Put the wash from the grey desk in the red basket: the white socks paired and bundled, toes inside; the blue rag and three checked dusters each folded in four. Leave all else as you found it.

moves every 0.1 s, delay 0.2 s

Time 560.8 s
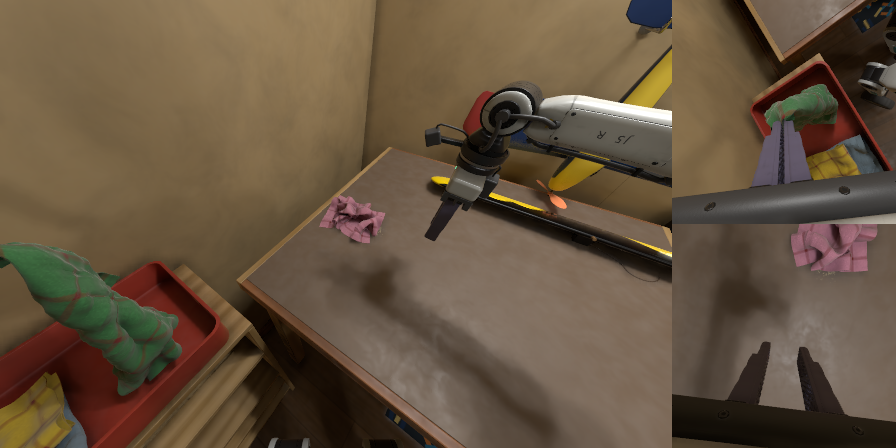C545 R558594336492600505554500584037e615528278 L407546288508593535549527417002e361531223 E500545

R512498490499500498500e503499495 L513488509503505500500e503503530
R515498488499500498500e508498490 L519485510504506500500e504496526
R520498484498500498500 L526481513505508500500e507491533
R523497481498500497500 L534480515505511500500e509486534
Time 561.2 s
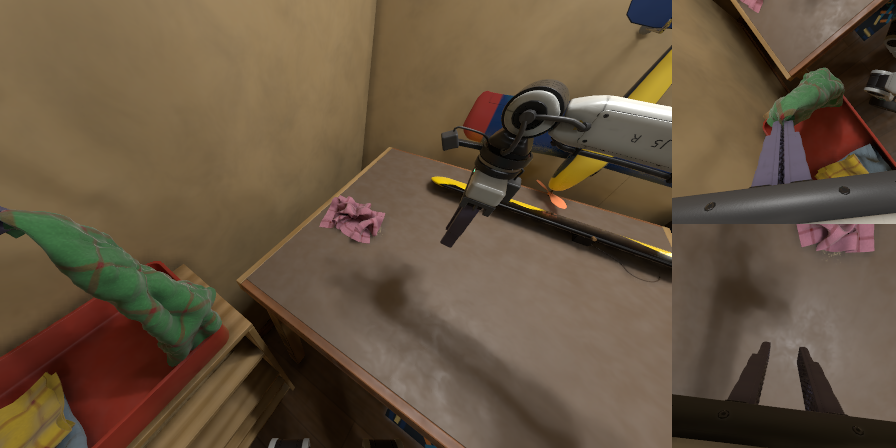C545 R565593330495600503554500584037e619528273 L416539293513591540541532414002e363533238 E500545

R523498480498500497500 L539481515505511499500e510482529
R523498480498500497500 L542481514505511499500e511478525
R523498480498500497500 L544483513505511499500e514477525
R523498481497500497500 L546485513505511499500e516482528
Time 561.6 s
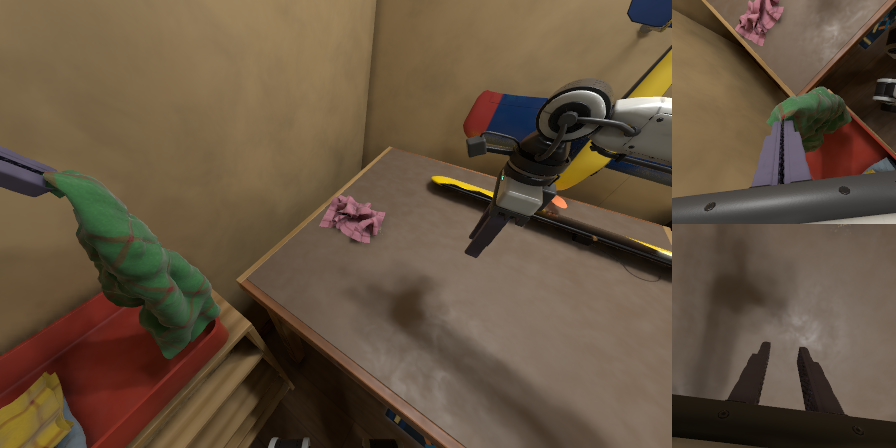C545 R574592322499600501554500584037e625528265 L431531299519588543528537412002e368525253 E500545

R522498481497500497500 L547487513505511498500
R521499482498500497500 L547490513504510498500
R519499483498500497500 L546493512504509499500
R518499484498500497500 L545496512504509498500
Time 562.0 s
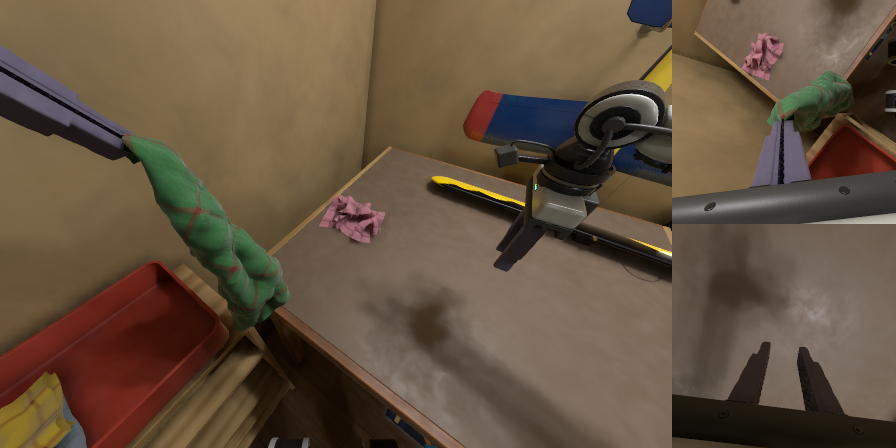C545 R585591312504600498554500584037e629529257 L454525305528585545513543411002e377517266 E500545

R517500485498500498500 L544499512504508498500
R516500485498500498500 L543500511503507498500
R516500485498500497500 L544500510503506498500e524492520
R516500486 L545501510503506498500e525492518
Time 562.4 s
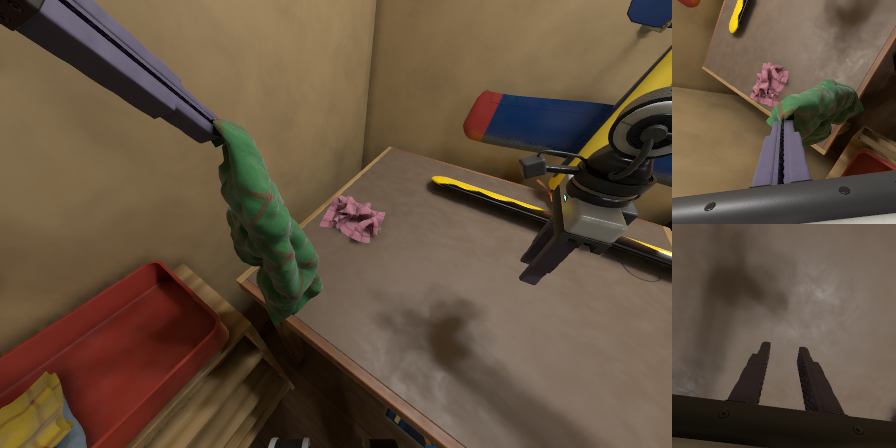C545 R593591305507600495554500584037e632530250 L474525310535582545503547412002e388513278 E500545

R515500486499500498500 L545501510503506498500
R514500486498500497500 L545501509503506498500
R513500487498500497500 L545501509502506498500
R512500488498500498500 L545501509502505498500
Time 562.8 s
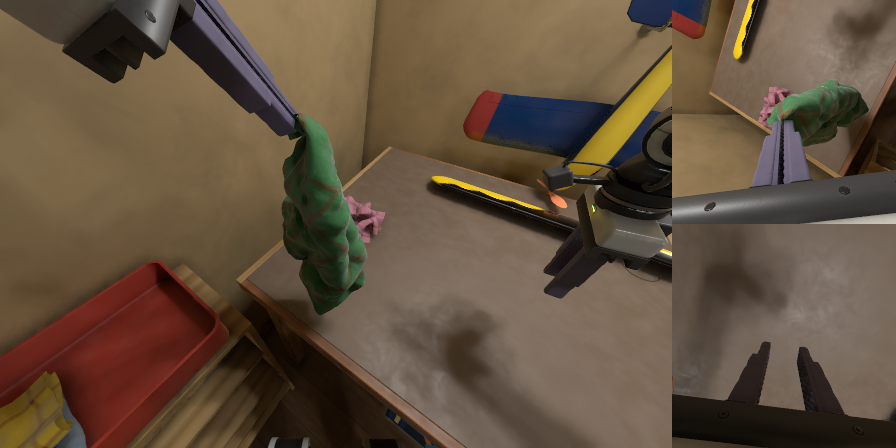C545 R598591300511599493554500584037e634532244 L491525314540580545497550414002e400510286 E500545

R511500489 L546501509503504498500
R510500489499500498500 L545501509503504497500
R509500491499500498500 L545501508503504497500
R507500493499500498500 L546502509503503497500
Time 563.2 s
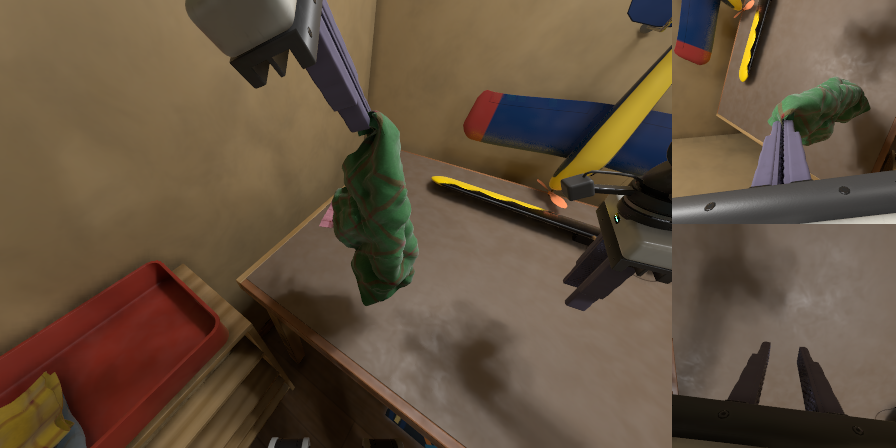C545 R603591295513599492554500584037e636533239 L512525318545577545493553416002e415509293 E500545

R507500493 L549504509503503497500
R507501493499500499500 L551505509504503497500
R506500494499500499500 L552506510504503497500
R505500495499500499500 L551506510504503496500
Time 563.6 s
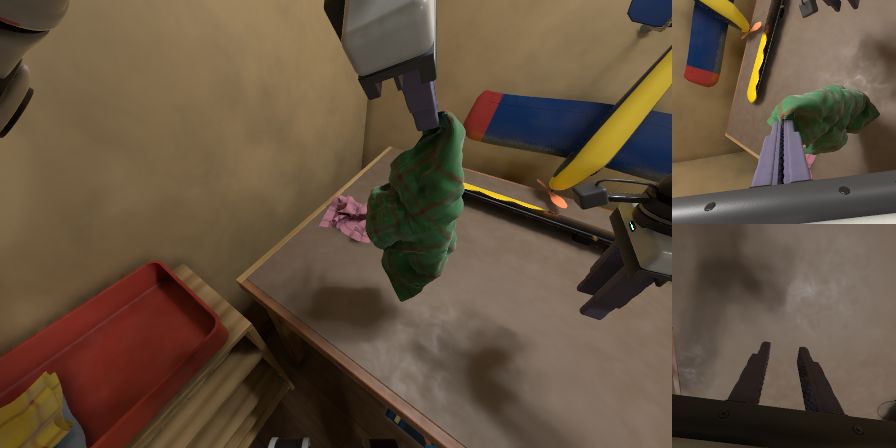C545 R607591292515598490554500584037e636534235 L534527322550573546491557418002e432508296 E500545

R504500496 L548507509504502496500
R504500496499501499500 L542506507504502497500
R504500496 L535504506503502498500
R502500497 L523502505502502498500
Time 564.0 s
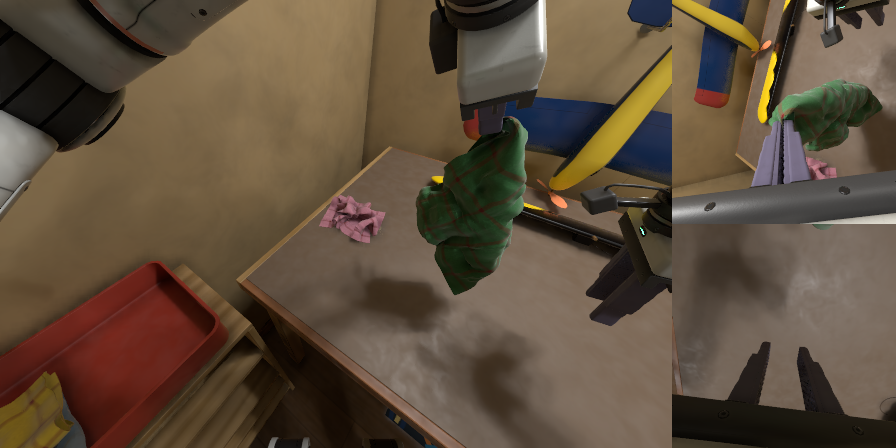C545 R609591289517598489555500584037e636535234 L557530326555569548490562422002e448510297 E500545

L510501502
hold
hold
hold
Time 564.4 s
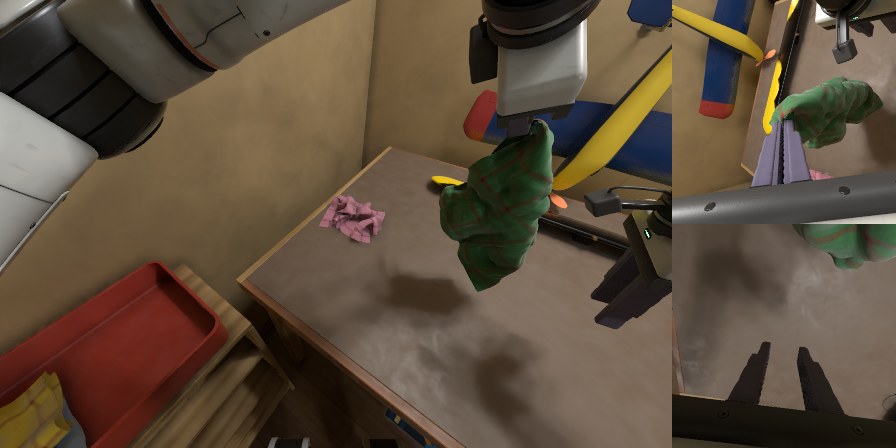C545 R609591289517598489555500584037e637535233 L561531327557567548490563423002e453511297 E500545

hold
hold
hold
hold
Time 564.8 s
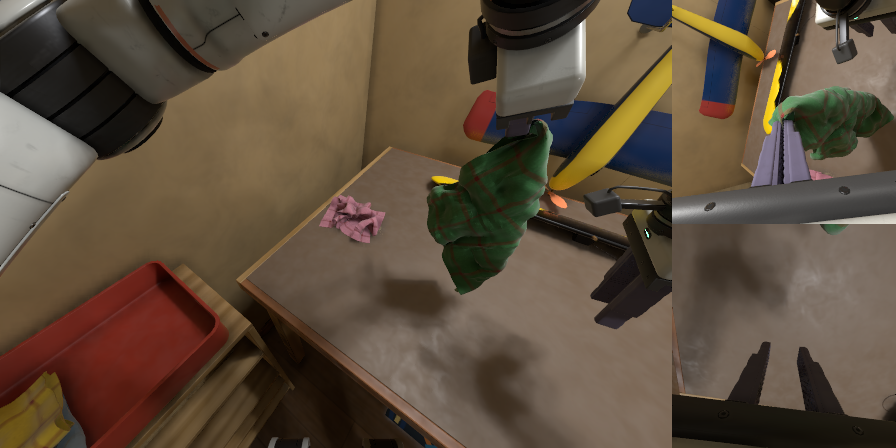C545 R609591289517598489555500584037e637535233 L561531327557567548490563423002e452511297 E500545

hold
hold
hold
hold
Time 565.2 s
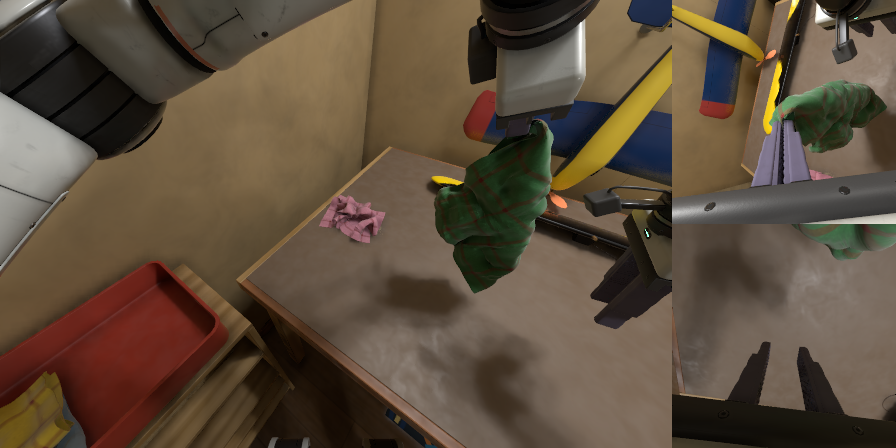C545 R609591289517598489555500584037e637535233 L561531327557567548490563423002e452511297 E500545

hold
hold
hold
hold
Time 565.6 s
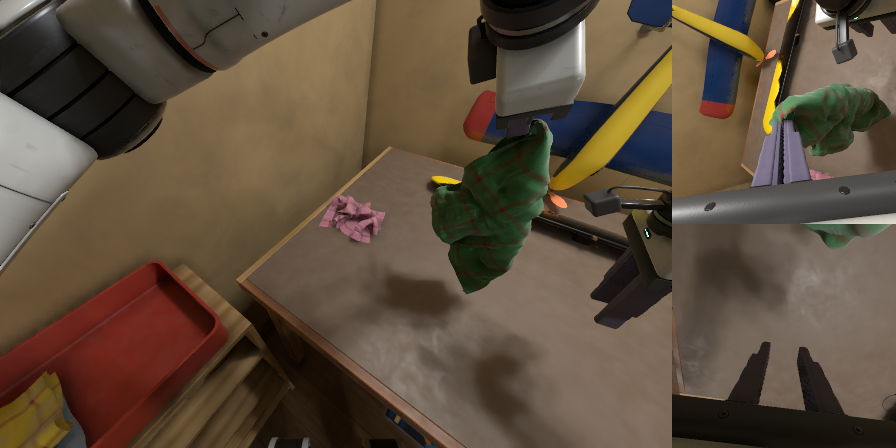C545 R609591289517598489555500584037e637535233 L561531327557567548490563423002e452511297 E500545

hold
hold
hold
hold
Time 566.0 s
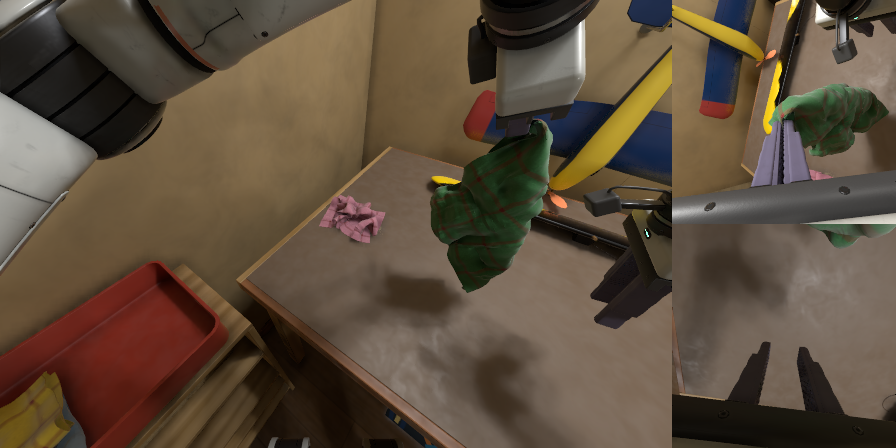C545 R609591289517598489555500584037e637535233 L561531327557567548490563423002e452511297 E500545

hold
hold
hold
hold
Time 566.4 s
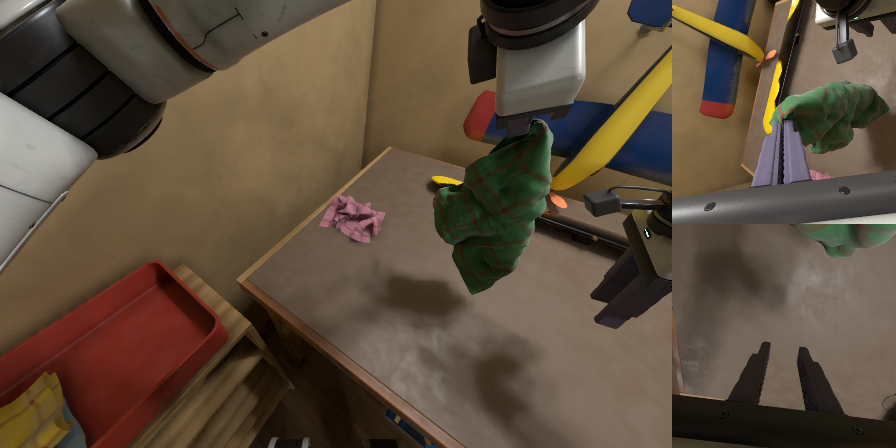C545 R609591289517598489555500584037e637535233 L561531327557567548490563423002e452511297 E500545

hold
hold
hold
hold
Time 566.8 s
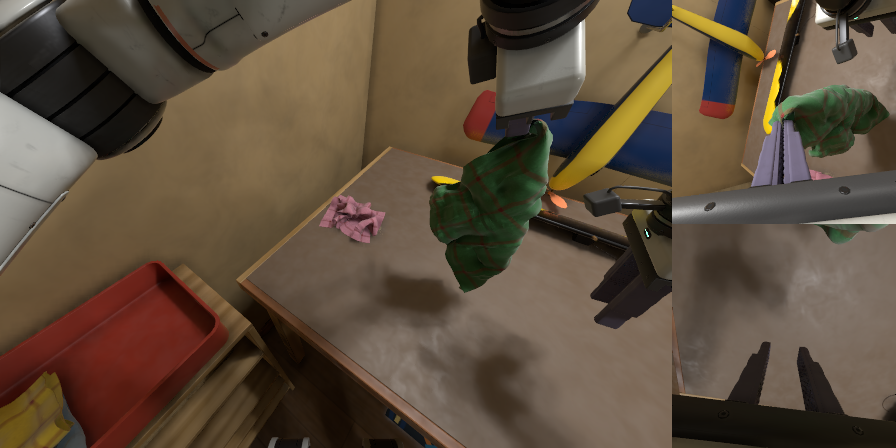C545 R609591289517598489555500584037e637535233 L561531327557567548490563423002e452511297 E500545

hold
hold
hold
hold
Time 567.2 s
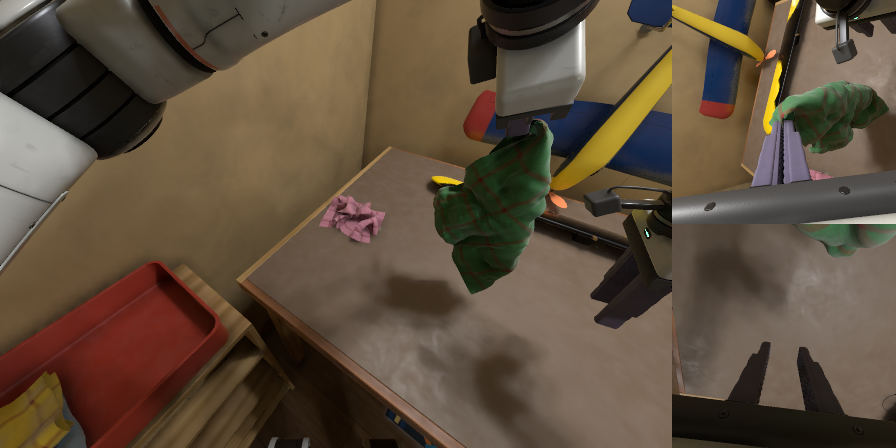C545 R609591289517598489555500584037e637535233 L561531327557567548490563423002e452511297 E500545

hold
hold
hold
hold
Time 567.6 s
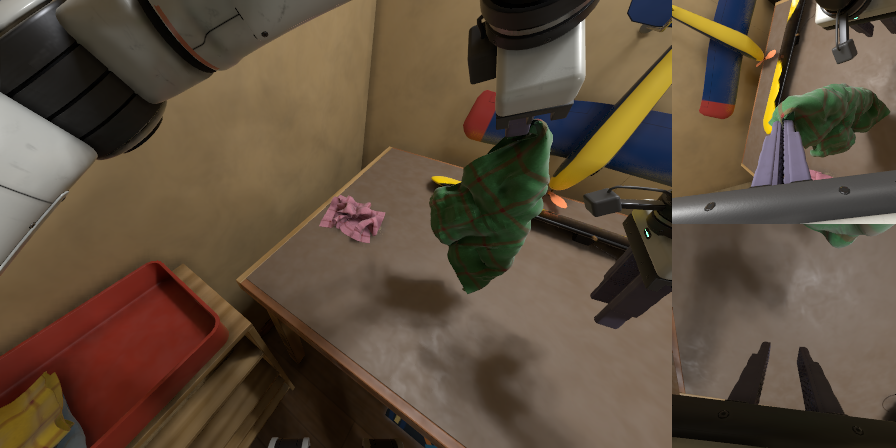C545 R609591289517598489555500584037e637535233 L561531327557567548490563423002e452511297 E500545

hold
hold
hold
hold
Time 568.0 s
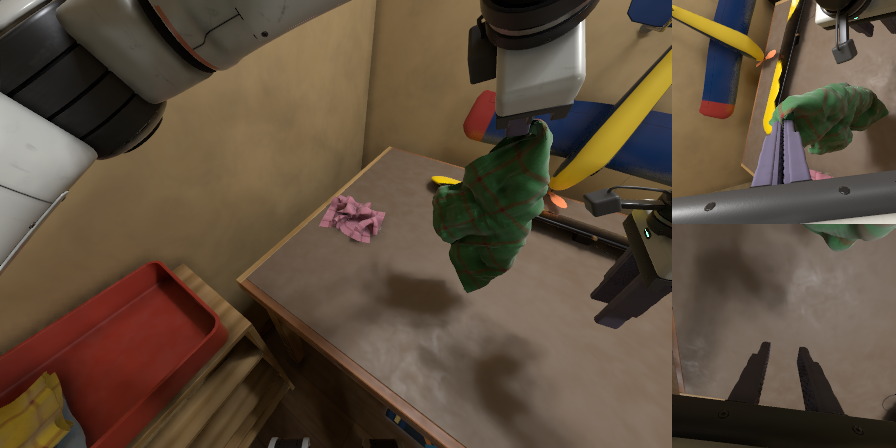C545 R609591289517598489555500584037e637535233 L561531327557567548490563423002e452511297 E500545

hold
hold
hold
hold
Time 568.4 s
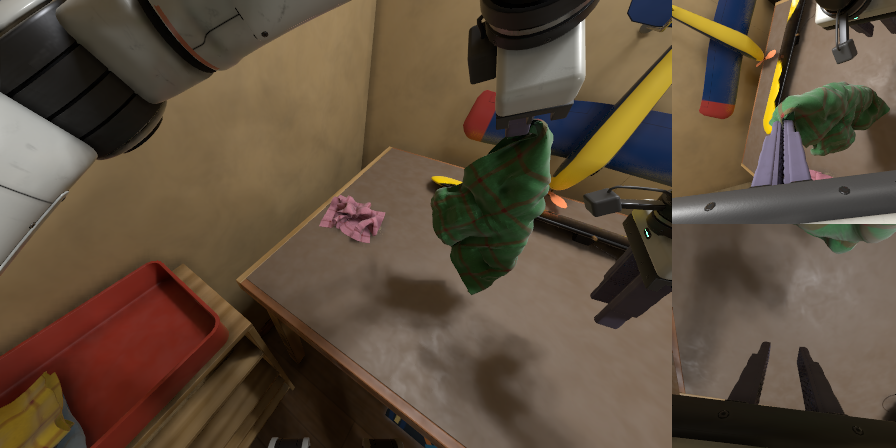C545 R609591289517598489555500584037e637535233 L561531327557567548490563423002e452511297 E500545

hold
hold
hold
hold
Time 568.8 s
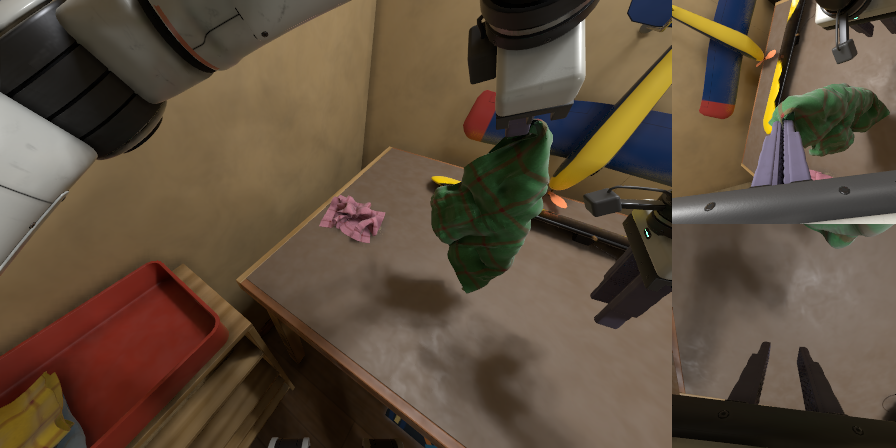C545 R609591289517598489555500584037e637535233 L561531327557567548490563423002e452511297 E500545

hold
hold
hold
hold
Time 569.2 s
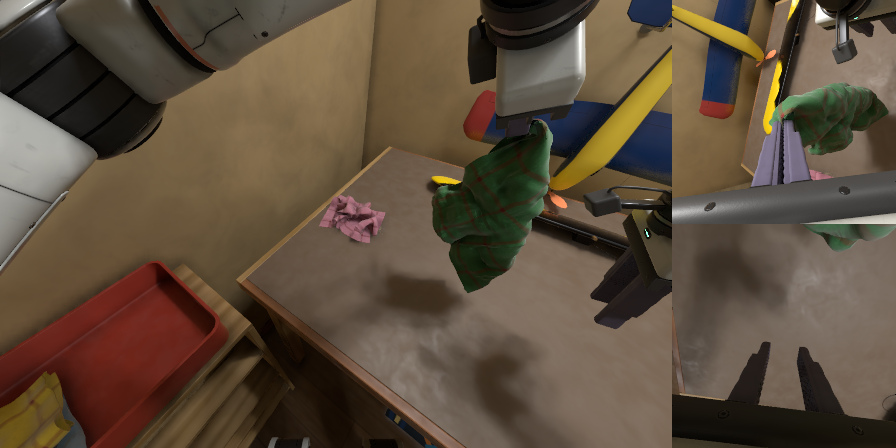C545 R609591289517598489555500584037e637535233 L561531327557567548490563423002e452511297 E500545

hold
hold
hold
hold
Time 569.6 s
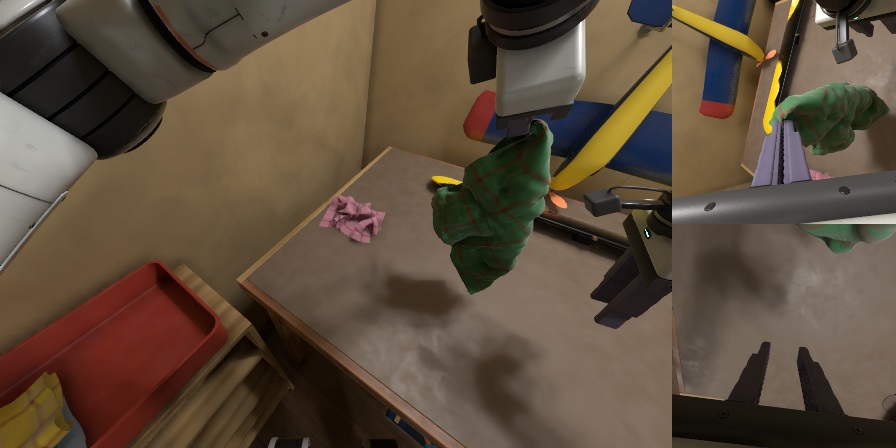C545 R609591289517598489555500584037e637535233 L561531327557567548490563423002e452511297 E500545

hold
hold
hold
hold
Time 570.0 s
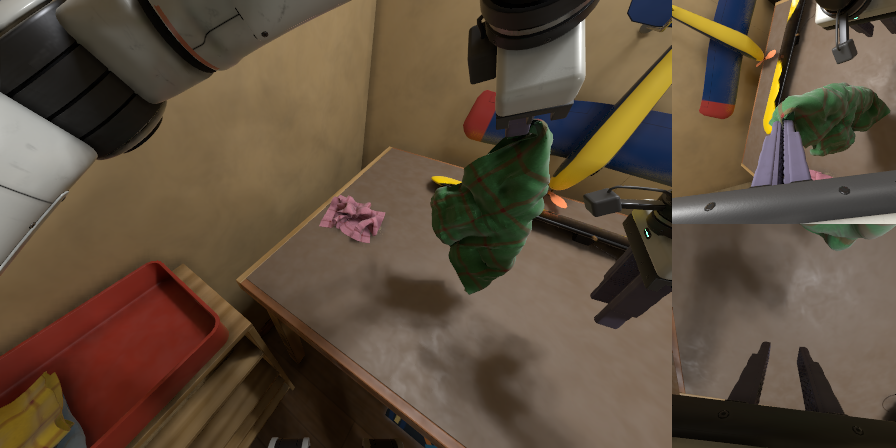C545 R609591289517598489555500584037e637535233 L561531327557567548490563423002e452511297 E500545

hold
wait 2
L507512506500499499500
L515524511499498499500
L519532513
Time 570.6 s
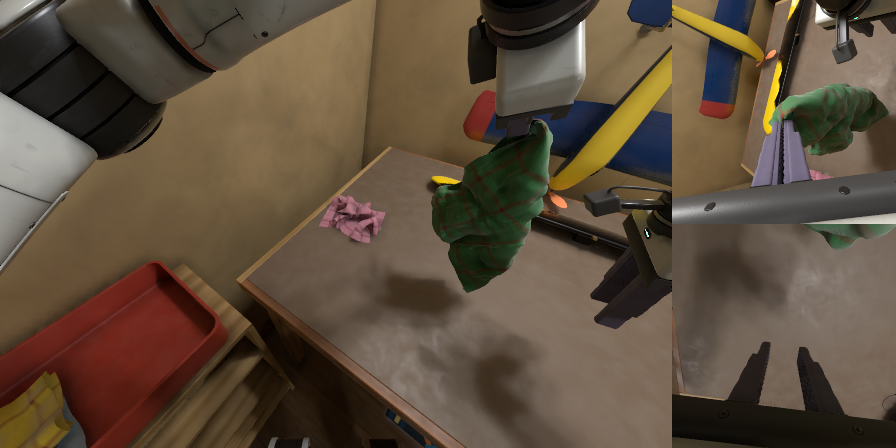C545 R609591289517598489555500584037e637535233 L563535329557567548491563423002e453512297 E500545

L518536512499499499500e512516502
L509535506499499499500
L499532500498500501500
R500500500 L488530492496500503500
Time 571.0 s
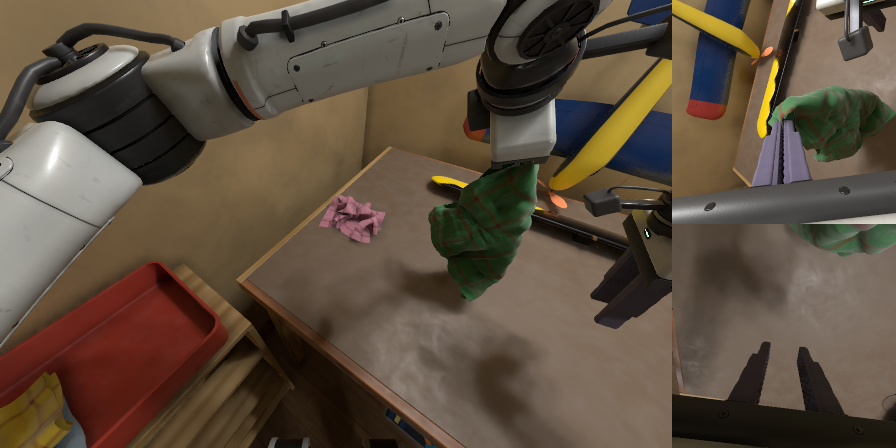C545 R609591289517598489555500584037e636535233 L569548332556567548493562422002e458519298 E500545

L479529486495500505500
L475529483494501506500
L474529482494501506500
L475528483495500507500
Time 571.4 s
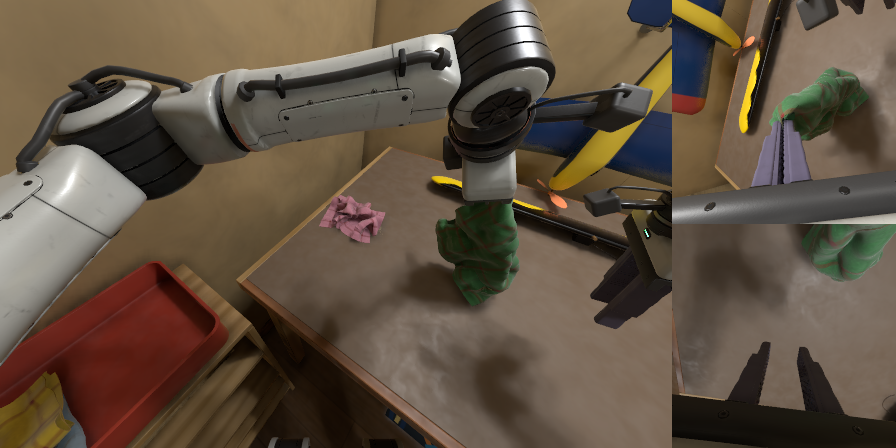C545 R609591289517598489555500584037e637535233 L560563326551575542488554417002e452525300 E500545

L478528484495500507500
L478528485494501506500e488505502
L478528485494500506500
L478527484495500506500
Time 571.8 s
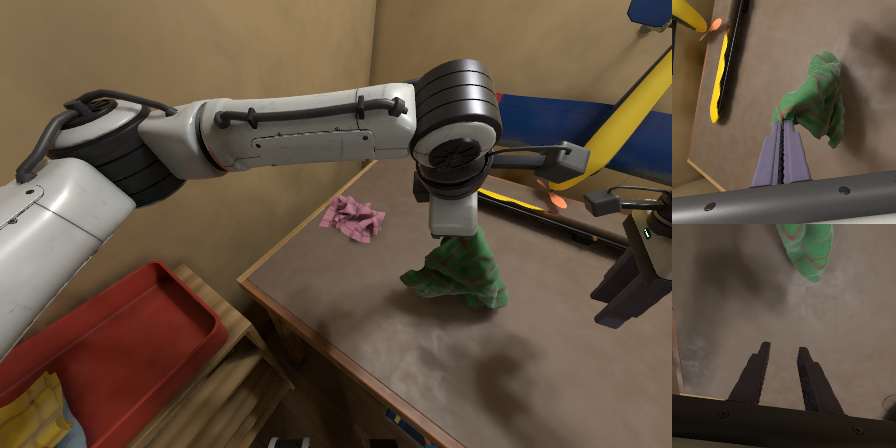C545 R609591289517598489555500584037e637535233 L550575319544582535483547413002e446528301 E500545

L478528484495500507500
L478527485495500507500
L477527485494500507500
L477527484493500507500
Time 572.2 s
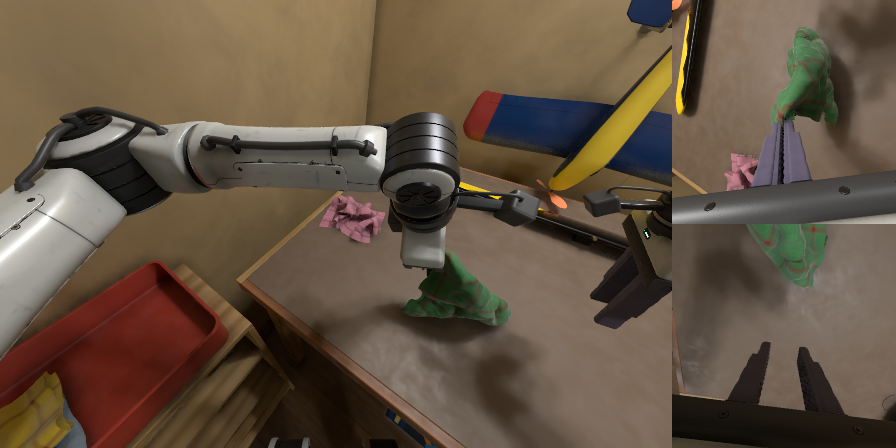C545 R609591289517598489555500584037e637535233 L541586313537588530479539410002e442532302 E500545

L478527484494500507500
L478528485494500508500
L478528484493500508500
L476528484493499508500
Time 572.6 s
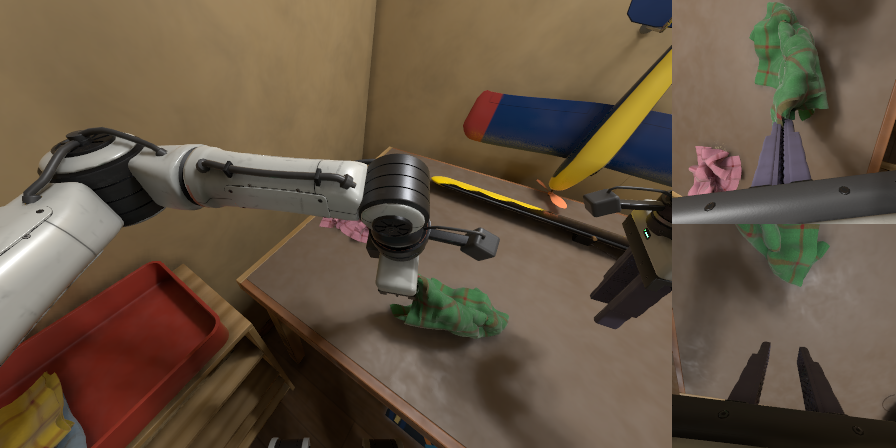C545 R609591289517598489555500584037e637535233 L531599306527594522476528407002e439536302 E500545

L475529483493499508500
L475531482493499507500e495510499
L475530483494498507500
L478526485494499507500
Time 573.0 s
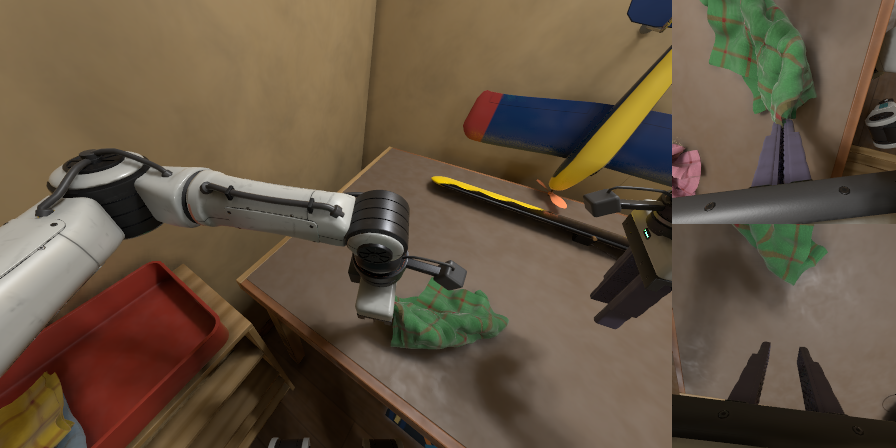C545 R609591289517598489555500584037e637535233 L519614298514598511474514404002e435542302 E500545

L483521488495500506500
L491512493
L497503498499499501500
hold
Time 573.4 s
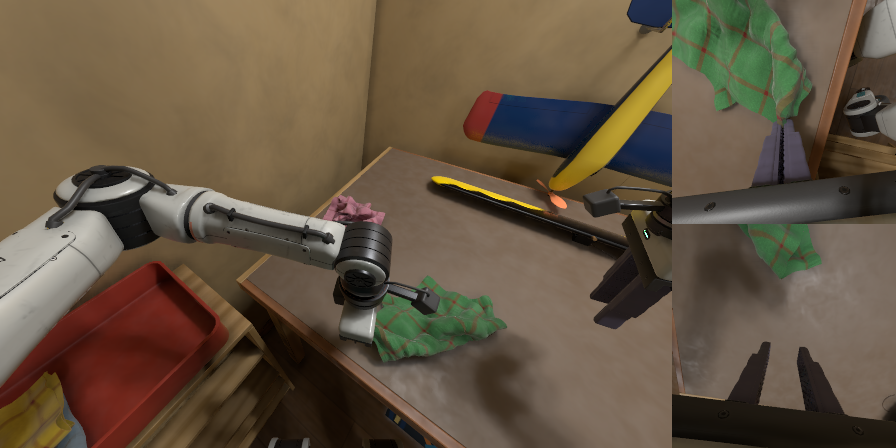C545 R609591289517598489555500584037e637535233 L513621293508600505475507404002e434546302 E500545

hold
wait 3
L501499500
hold
hold
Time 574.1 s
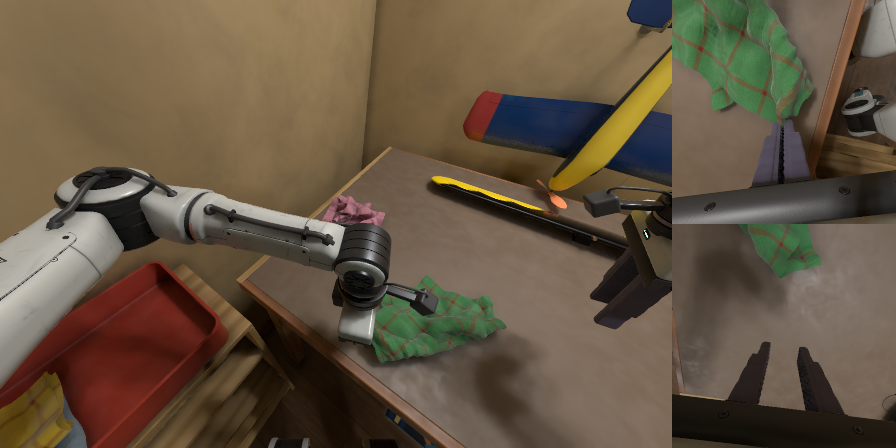C545 R609591289517598489555500584037e637535233 L513621294507600505475507403002e434545302 E500545

hold
R490504507501501501500
R478507515501502502500
R470510521502503503500
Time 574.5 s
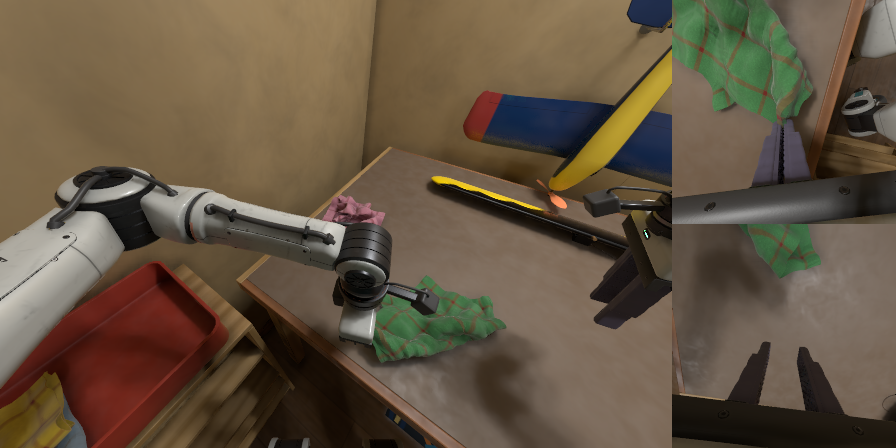C545 R607592290516598490555500583037e636535235 L513621294507600505475507403002e434545302 E500545

R464512524503505504500
R460514526503505504500e489491535
R457515529503505504500
R456516530504506504500
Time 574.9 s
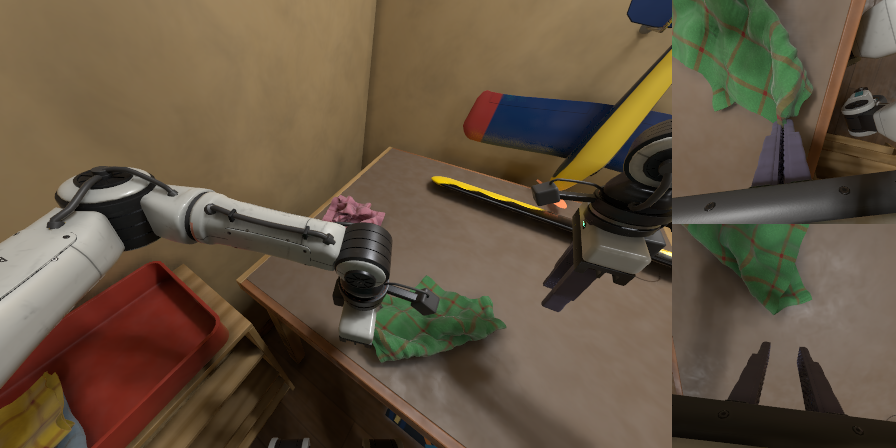C545 R590598302510599492561500579037e633532249 L513621294507600505475507403002e434545302 E500545

R457518528504506505500
R460519527504505505500
R463521525503505504500
R464527524503505503500
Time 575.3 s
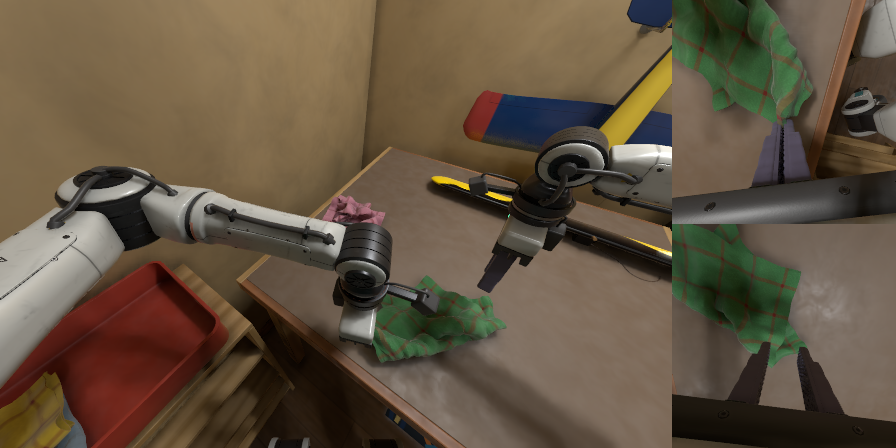C545 R573605313505600495567500574037e625531265 L513621294507600505475507403002e434545302 E500545

R465532523503505503500
R469531519503505502500
R476526515503504502500
R487515509
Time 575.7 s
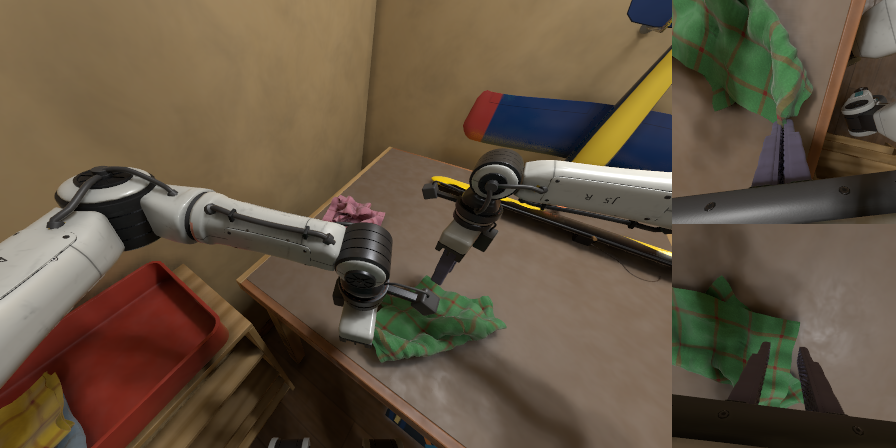C545 R558618323501600498573500569037e615536278 L513621293507600505475507403002e434545302 E500545

hold
hold
hold
hold
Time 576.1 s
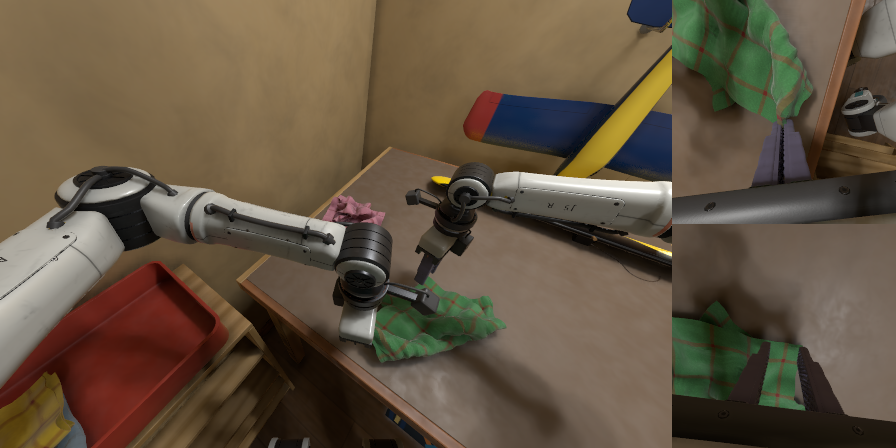C545 R555622325500600500574500567037e613538280 L513621294507600505475507403002e434545302 E500545

hold
R501506500e499499501
R501513500
R502518500
R502519500
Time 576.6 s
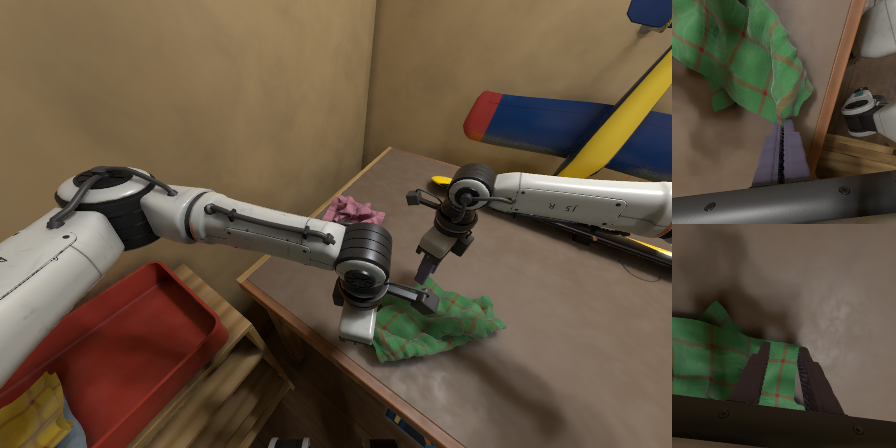C545 R555623325500600500574500567037e613539280 L513621294508600505475507403002e434545302 E500545

R503518500
R502515500
R501508500
hold
